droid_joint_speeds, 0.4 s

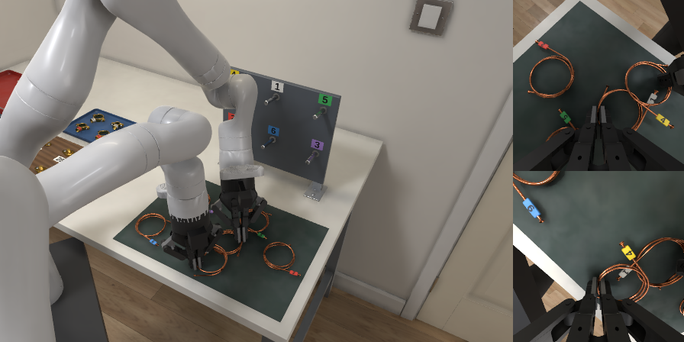R joints 83 64 58 61 -47 79 52, 368 204 26, 2 -6 -100, 100 -6 2, 3. L joints 6 40 16 102 -41 59 -40, 487 232 28, -12 -42 -90, -97 26 1, 3. Camera 205 -308 687, 39 68 -62, 88 -47 5

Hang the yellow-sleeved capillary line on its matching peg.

[0.09, -0.06, -0.06, 0.13, 0.23, -0.16, 0.92, 1.00, 0.00, 0.00, 0.00, 0.00, 0.00, 0.00, 0.00, 1.00]
